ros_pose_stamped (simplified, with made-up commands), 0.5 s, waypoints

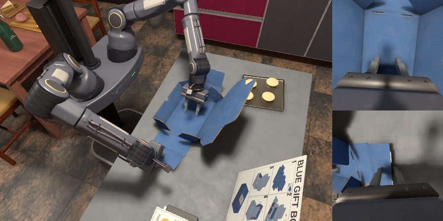R 519 -263 871, 0 37 -93, -1 -93 -37, 34. L 526 18 867, 0 -34 -94, -100 1 0, 45. Base. Camera 830 -576 1759, -37 48 -79, 86 50 -10
right_pose: {position: {x: 0.5188, y: -0.2634, z: 0.8713}, orientation: {x: -0.982, y: 0.006, z: -0.001, w: 0.189}}
right_gripper: {position: 0.0344}
left_pose: {position: {x: 0.5259, y: 0.0181, z: 0.8673}, orientation: {x: 0.691, y: -0.702, z: 0.122, w: 0.123}}
left_gripper: {position: 0.0452}
base: {forward: 0.0000, left: 0.0000, turn_left: 0.000}

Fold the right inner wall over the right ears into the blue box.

right_pose: {position: {x: 0.5200, y: -0.2482, z: 0.8966}, orientation: {x: -0.976, y: 0.006, z: 0.000, w: 0.219}}
right_gripper: {position: 0.0340}
left_pose: {position: {x: 0.5242, y: 0.0170, z: 0.8539}, orientation: {x: 0.693, y: -0.699, z: 0.123, w: 0.125}}
base: {forward: 0.0000, left: 0.0001, turn_left: 0.001}
